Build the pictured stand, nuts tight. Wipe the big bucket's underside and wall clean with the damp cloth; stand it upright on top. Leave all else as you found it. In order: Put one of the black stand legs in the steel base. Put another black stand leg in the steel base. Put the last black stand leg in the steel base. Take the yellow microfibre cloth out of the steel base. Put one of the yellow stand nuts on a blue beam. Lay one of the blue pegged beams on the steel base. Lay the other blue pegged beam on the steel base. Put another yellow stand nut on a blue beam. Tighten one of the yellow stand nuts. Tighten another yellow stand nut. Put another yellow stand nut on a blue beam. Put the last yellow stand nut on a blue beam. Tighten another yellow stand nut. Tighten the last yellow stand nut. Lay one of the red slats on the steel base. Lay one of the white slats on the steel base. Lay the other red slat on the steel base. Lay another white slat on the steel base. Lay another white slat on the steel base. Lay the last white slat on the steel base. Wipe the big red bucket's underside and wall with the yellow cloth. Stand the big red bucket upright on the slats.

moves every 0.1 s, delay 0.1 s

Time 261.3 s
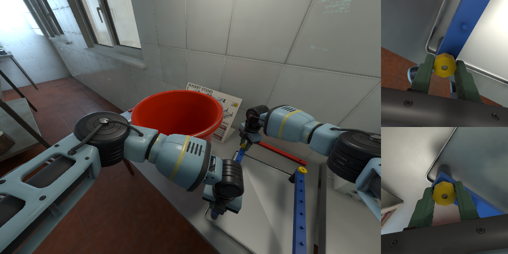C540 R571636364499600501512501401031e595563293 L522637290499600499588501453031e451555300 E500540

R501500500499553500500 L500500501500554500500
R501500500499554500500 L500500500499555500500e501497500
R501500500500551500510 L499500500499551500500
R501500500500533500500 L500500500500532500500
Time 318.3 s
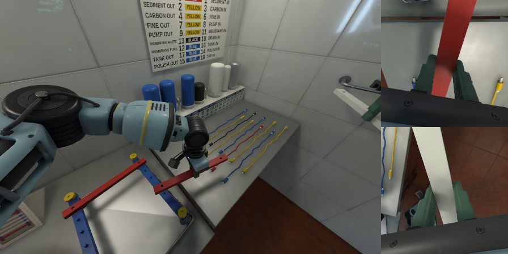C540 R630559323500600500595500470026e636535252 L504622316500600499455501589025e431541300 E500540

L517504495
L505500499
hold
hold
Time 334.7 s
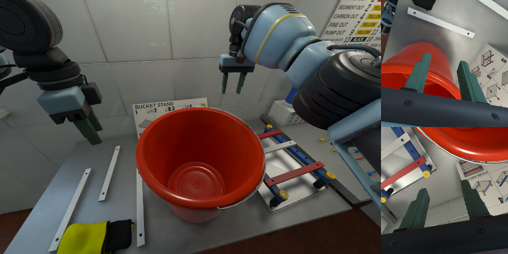C540 R538559368500600501400500500048e562527298 L440560305500600500456500590040e378520268 E500540

B491540510
B490540510
B490540510
B491540510
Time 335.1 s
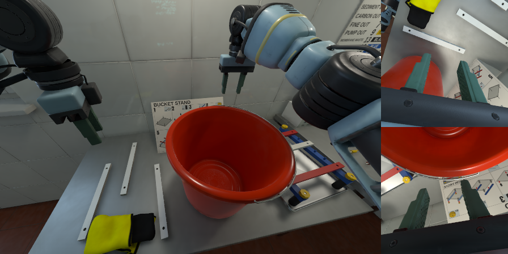C540 R538559368500600501400500500048e562527298 L440560305500600500456500590040e378520268 E500540

B491540510
B491539510
B491539510
B491539509
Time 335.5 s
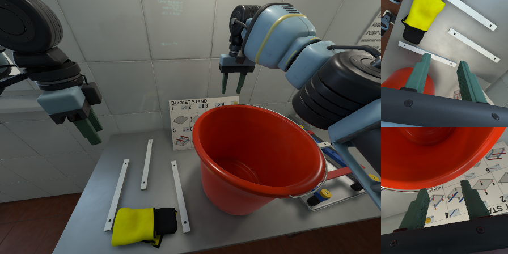C540 R538559368500600501400500500048e562527297 L440560305500600500456500590040e378520268 E500540

B491539509
B491538509
B491537510
B491536509
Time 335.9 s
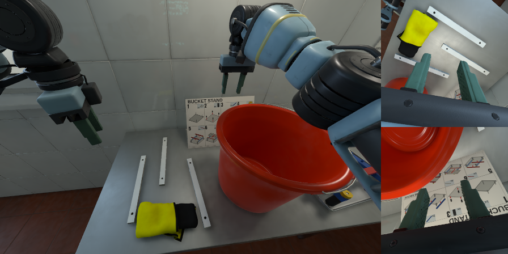C540 R538559368500600501400500500048e562527298 L440560305500600500456500590040e378520268 E500540

B491536509
B492535509
B493534509
B493533508
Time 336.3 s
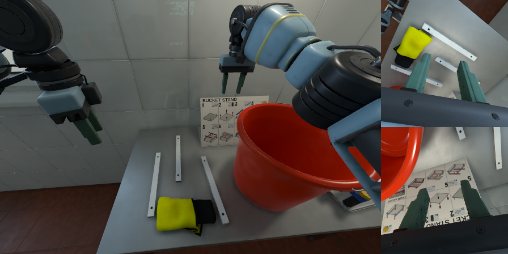C540 R538559369500600501400500500048e561527298 L440560306500600500456500590040e378520268 E500540

B492532507
B492530507
B493530508
B494528507
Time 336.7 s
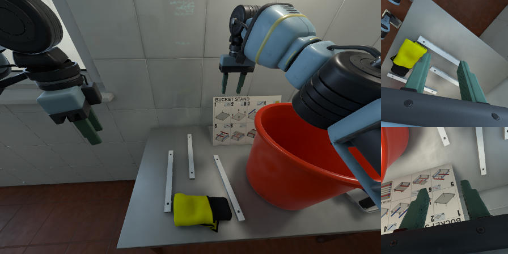C540 R538559368500600501400500500048e559527297 L440560305500600500456500590040e376520267 E500540

B494527507
B494526506
B494525506
B495523506
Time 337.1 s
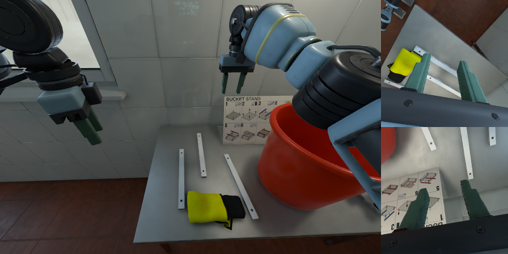C540 R538559368500600501400500500048e561527297 L440560305500600500456500590040e377520268 E500540

B495521506
B495520505
B496518504
B497517504
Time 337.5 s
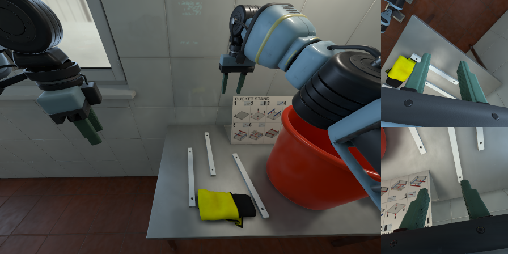C540 R538559368500600501400500500048e559527297 L440560305500600500457500590040e376520267 E500540

B497515504
B497513503
B497511503
B497510502
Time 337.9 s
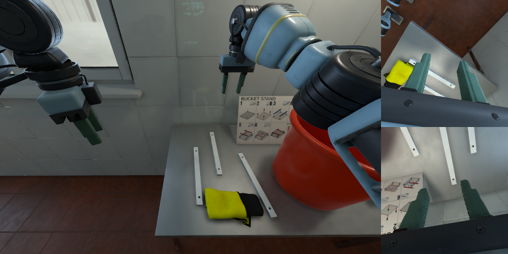C540 R539559368500600501400500500048e559527297 L440560305500600500457500590040e376520267 E500540

B498509502
B499507502
B499505501
hold
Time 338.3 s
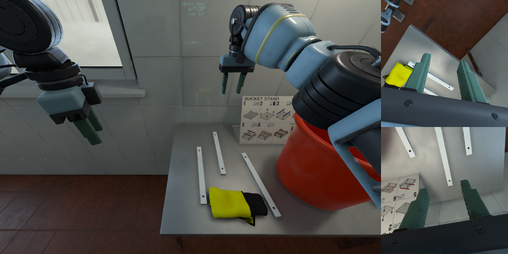C540 R538559369500600501400500500048e560527297 L440560306500600500457500590040e376520267 E500540

hold
hold
hold
hold
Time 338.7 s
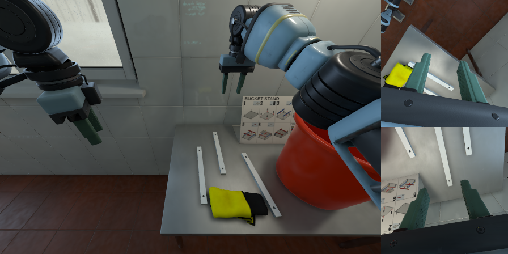C540 R538559369500600501400500500048e559527297 L440560306500600500456500590040e375520267 E500540

hold
hold
hold
R501518500
R501536500
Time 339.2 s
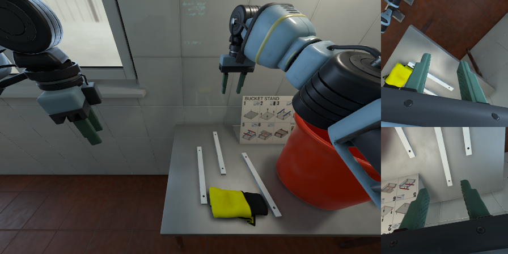C540 R538559369500600501400500500048e559527297 L440560306500600500456500590040e376520267 E500540

R503547500
R502549500
R501550499
R501550499
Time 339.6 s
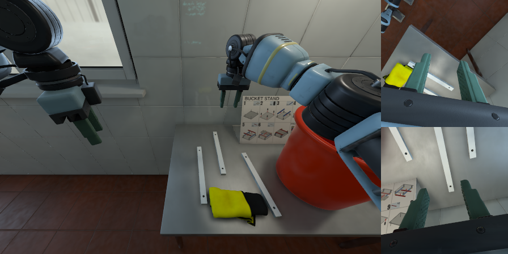C540 R539575368500600501400500500048e570536299 L440560305500600500457500590040e376520267 E500540

R502550500
R502551500
R501550500
R502549500
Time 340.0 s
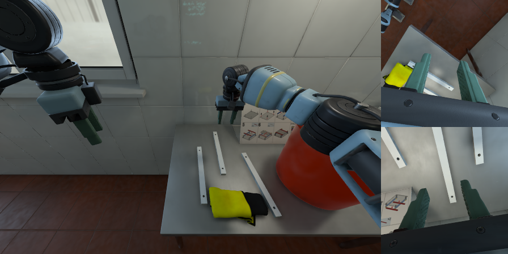C540 R540597368500600501400500500048e575548300 L440560305500600500457500590040e376520267 E500540

R502541500500501500500
R501531500
R500517500
hold
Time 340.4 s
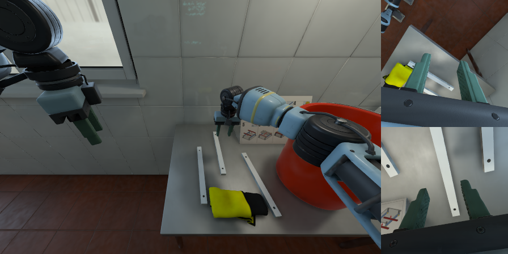C540 R540618368500600500400500501048e575557300 L440560305500600500456500590040e376520267 E500540

hold
hold
R500500500
R500510500
R500529498
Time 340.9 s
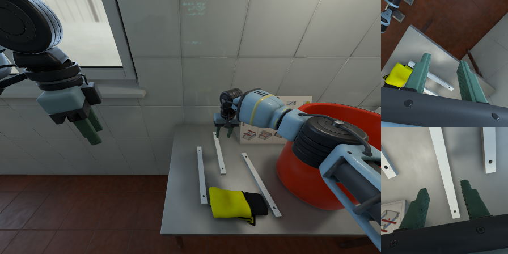C540 R541620369500600501400500501048e575558300 L440560306500600500456500590040e376520267 E500540

R500544497
R501552497
R501550498
R500545498
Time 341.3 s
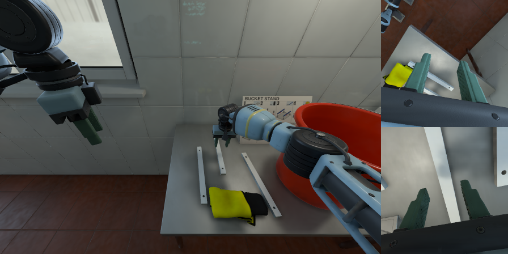C540 R541639367500600500400500501048e572567299 L440560305500600500456500590040e376520267 E500540

R499538499501500501500
R499533500
R500523500
R500510500
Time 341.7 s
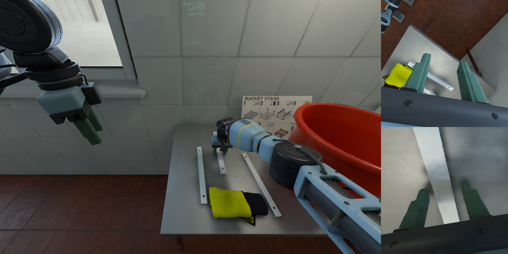C540 R541654367499600501400499501048e565576297 L440560305500600500456500590040e376520267 E500540

R501502500500500500470 L506506503500497500508
L518517508500492500500
L528527514500488500500
L533532516500485500500
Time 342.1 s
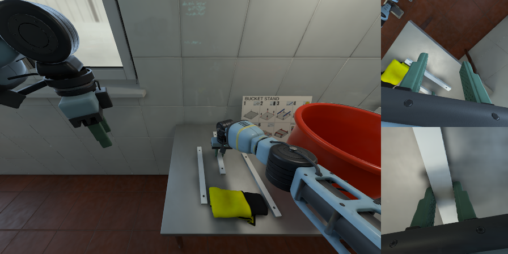C540 R541657367499600501400499501026e563578297 L445565308500600500449500586048e378521270 E500540

L534533517500484500500
L534533517500484499500e528504524
L535533517500484499500e530504523
R500500500500500500490 L535533516501484500500
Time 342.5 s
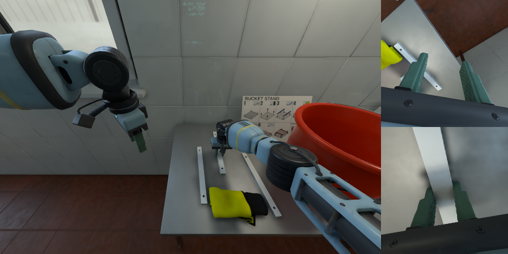C540 R541657367499600501400499501026e563578296 L458578314499600499433500574048e389523281 E500540

R500491499 L534533516501485500500
R500475496 L534532516500485499500
R500463492 L533530516500485499500
R500459484 L531530515501486500500
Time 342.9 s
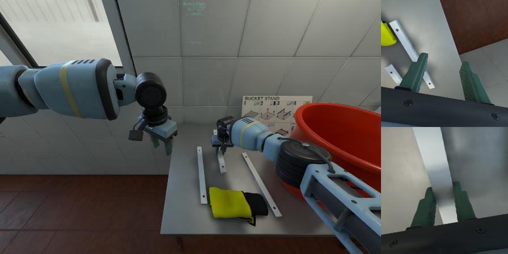C540 R541650366500600501400499501026e569575297 L475594322500600499415500553048e404527291 E500540

R501459478 L530529514501486500500e532513513
R501457476 L532530515501485499500e535514512
R501455474 L534532516501484499500e537518511
R503457471 L534533516500485500500e539522509
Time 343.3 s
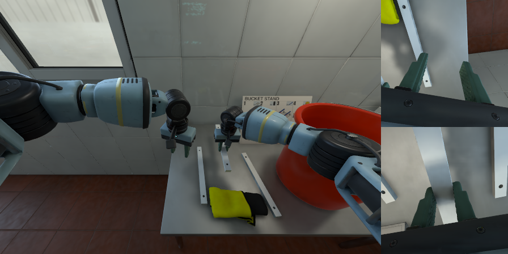C540 R541632357499600501400499501026e586565296 L489607329500600499406500533048e419534297 E500540

R506459469 L534533517500485500500e542524507
R511465465 L534533516500484500500e541524503
R515472460 L533532515501485500500
R520480457 L527526514501487500500
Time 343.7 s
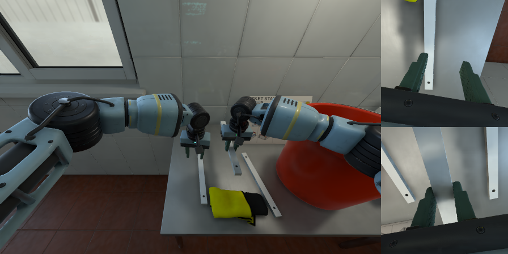C540 R545615342499600501400499501026e601556291 L504622336499600499400499510048e438544300 E500540

R524487456e536490475 L520519510501490499500
R526493456 L511510506
R527497457
R530500458 L500500500500500500500
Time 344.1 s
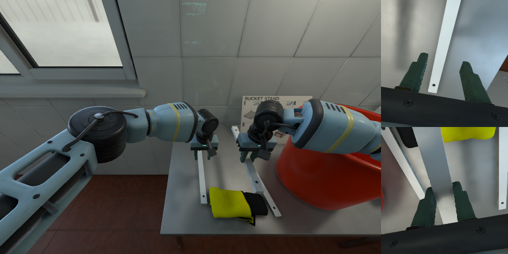C540 R555610323499600501400499501026e617552280 L511629340500600500400500498048e450552300 E500540

R534500461
R539500467
R540500475
R536500488
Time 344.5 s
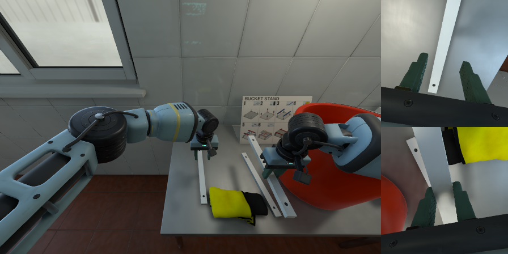C540 R571611307499600501400499501026e632553263 L511629340500600499400500498048e450552300 E500540

R528500498
R514500502
R504500501
R500500500 L499500500
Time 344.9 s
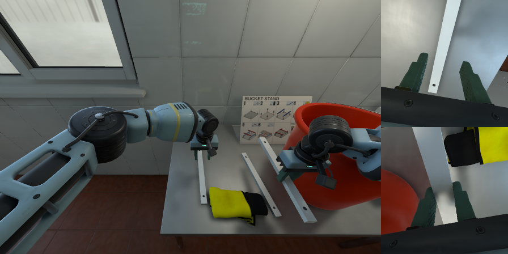C540 R581611306499600501400499501026e637553252 L511629340500600499400500498048e450552300 E500540

hold
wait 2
R500500501
R499500501
hold
